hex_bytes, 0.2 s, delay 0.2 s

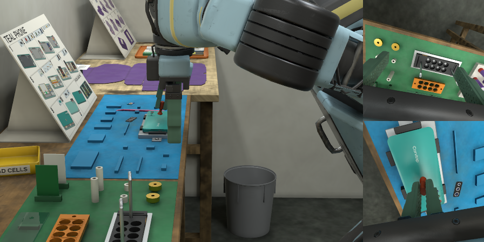R -52 412 1490, -23 97 1, -97 -23 4, 9. L -12 296 943, -1 100 1, 0 1 -100, 110. Base. Camera 477, 0 29 96, 100 0 0

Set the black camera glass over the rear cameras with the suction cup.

8048257BD928806800FF1800800800800800800000800800800
